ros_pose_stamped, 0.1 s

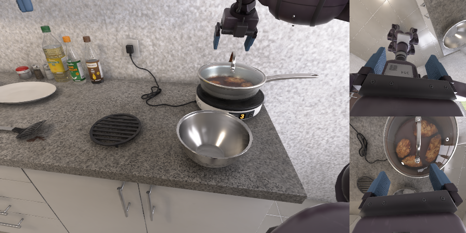R 589 -587 1186, 33 -22 -92, -64 -77 -4, 94. L 460 -9 1334, 0 0 -100, 0 -100 0, 94. Camera 190 -53 1342, 65 -49 -58, -60 -80 0
right_pose: {position: {x: 0.5889, y: -0.5870, z: 1.1861}, orientation: {x: 0.919, y: -0.336, z: 0.199, w: 0.049}}
right_gripper: {position: 0.0940}
left_pose: {position: {x: 0.4597, y: -0.0086, z: 1.3336}, orientation: {x: 1.000, y: 0.000, z: 0.000, w: 0.000}}
left_gripper: {position: 0.0940}

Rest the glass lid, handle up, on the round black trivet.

right_pose: {position: {x: 0.5937, y: -0.6015, z: 1.1850}, orientation: {x: 0.912, y: -0.345, z: 0.210, w: 0.064}}
left_pose: {position: {x: 0.4591, y: -0.0087, z: 1.3339}, orientation: {x: 1.000, y: 0.001, z: 0.000, w: 0.000}}
